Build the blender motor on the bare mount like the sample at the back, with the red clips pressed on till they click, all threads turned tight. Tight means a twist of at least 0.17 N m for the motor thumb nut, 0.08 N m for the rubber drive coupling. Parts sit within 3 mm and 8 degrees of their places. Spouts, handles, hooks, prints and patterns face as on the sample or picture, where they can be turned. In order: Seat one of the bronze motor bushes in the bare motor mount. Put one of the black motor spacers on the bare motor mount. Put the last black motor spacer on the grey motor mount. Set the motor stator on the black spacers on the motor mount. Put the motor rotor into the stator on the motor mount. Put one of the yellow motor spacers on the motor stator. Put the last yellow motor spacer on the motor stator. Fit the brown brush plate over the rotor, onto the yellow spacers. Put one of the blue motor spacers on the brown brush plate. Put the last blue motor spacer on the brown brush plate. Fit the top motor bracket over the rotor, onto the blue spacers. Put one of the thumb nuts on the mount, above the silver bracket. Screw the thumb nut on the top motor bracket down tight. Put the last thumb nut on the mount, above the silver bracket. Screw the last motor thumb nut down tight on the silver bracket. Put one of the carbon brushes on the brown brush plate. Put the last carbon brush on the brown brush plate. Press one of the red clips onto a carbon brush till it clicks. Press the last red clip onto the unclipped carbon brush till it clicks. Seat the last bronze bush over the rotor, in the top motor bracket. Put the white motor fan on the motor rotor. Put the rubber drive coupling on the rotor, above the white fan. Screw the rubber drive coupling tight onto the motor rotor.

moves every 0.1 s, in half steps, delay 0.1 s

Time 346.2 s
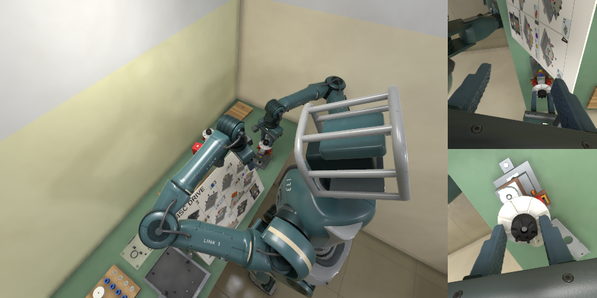C553 R550699414500600500436500577040e618646446 L517658359524596516444501583072e461625292

R511432490500486500500
R523426476500472500500e508468495
R534424466500460500500e513464494
R541426462500454500500
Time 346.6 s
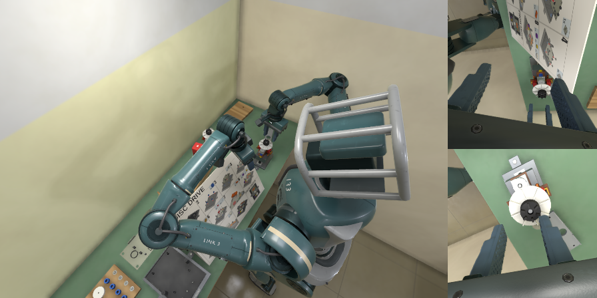C553 R553684410500600500425500566040e619639445 L517658359524596516444501583072e461625292

R536438466501458498500
R526458476501470498500
R515478486500484500500
R506492494498494499500
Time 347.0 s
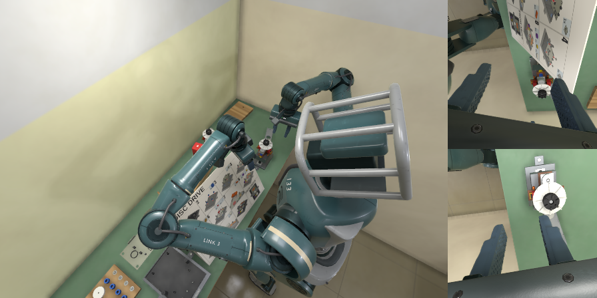C553 R560672404500600501410499544040e621636444 L517658358524596516444501583072e461625292

hold
hold
hold
hold
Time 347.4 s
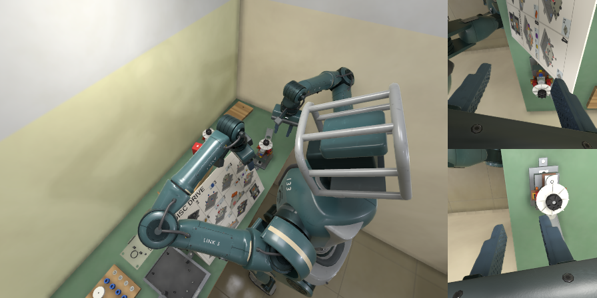C553 R560672403500600500409500542040e621635444 L517658359524596516444501583072e461625292

hold
hold
hold
hold
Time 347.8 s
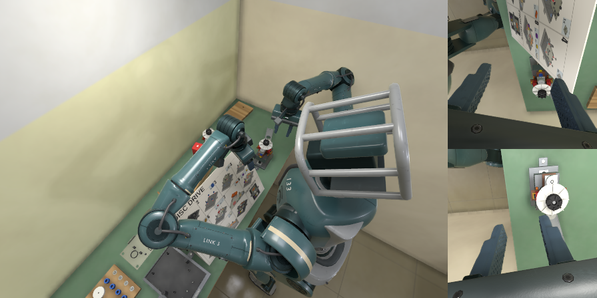C553 R560672403500600500410500543040e621635444 L517658359524596516444501583072e461625292

hold
hold
hold
hold
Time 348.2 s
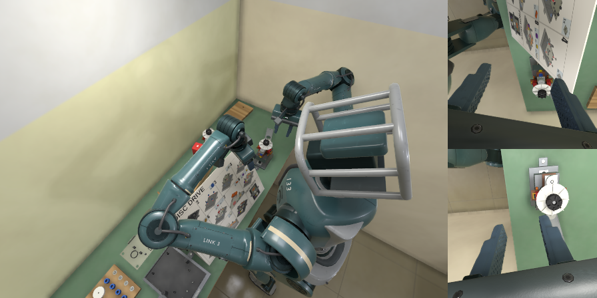C553 R560672403500600500410500543040e621635444 L517658359524596516444501583072e461625292

done
